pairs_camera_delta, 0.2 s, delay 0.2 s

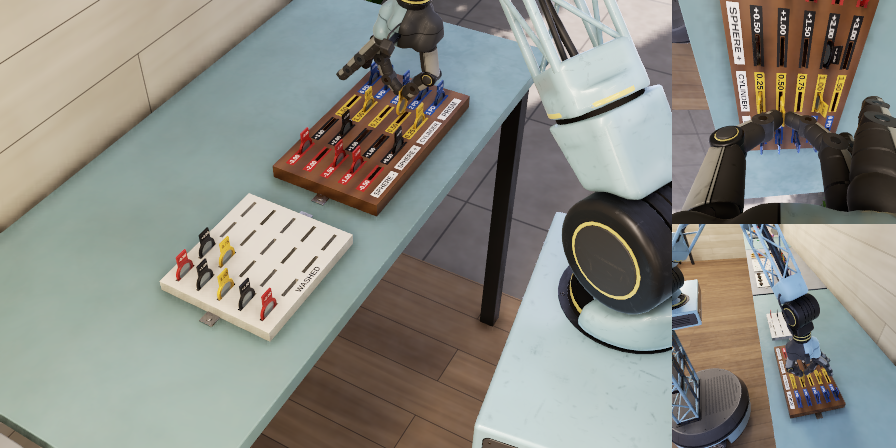R 120 -250 1564, -4 69 73, -85 -41 34, 0, tips 0 -13 175, 30 108 171, 0 9 177, -30 95 176. Camera 996, -4 -73 -69

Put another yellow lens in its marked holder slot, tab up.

position x=+1 y=+3 z=+4 rotation rx=+0.2 ry=-0.1 rz=+0.0 thumb thumb_x=+0 thumb_y=+8 thumb_z=-3 index index_x=+0 index_y=+0 index_z=+0 middle middle_x=+0 middle_y=-13 middle_z=-5 ring ring_x=+0 ring_y=+0 ring_z=+0
